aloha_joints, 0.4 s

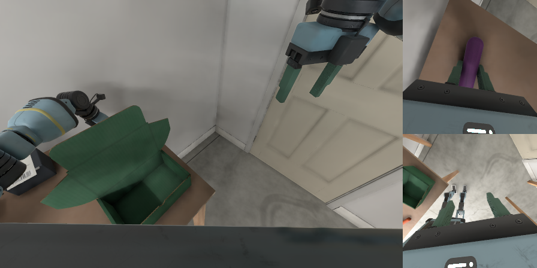R joints 118 41 -69 105 108 -115 55, 413 -205 366, 0 0 -100, 25 -97 0, 75. L joints 80 43 -65 48 80 -67 -28, 634 442 20, 27 -15 -95, -48 -88 0, 34. Torso joints 484. Base. Camera 135 1 544, 66 1 -75, 1 -100 0
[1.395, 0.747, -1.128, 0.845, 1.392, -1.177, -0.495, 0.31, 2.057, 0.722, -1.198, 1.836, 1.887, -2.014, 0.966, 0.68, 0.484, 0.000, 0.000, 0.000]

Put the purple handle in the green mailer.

[1.407, 0.760, -1.124, 0.871, 1.389, -1.198, -0.479, 0.22, 2.057, 0.723, -1.197, 1.837, 1.887, -2.014, 0.967, 0.68, 0.484, 0.000, 0.000, 0.000]
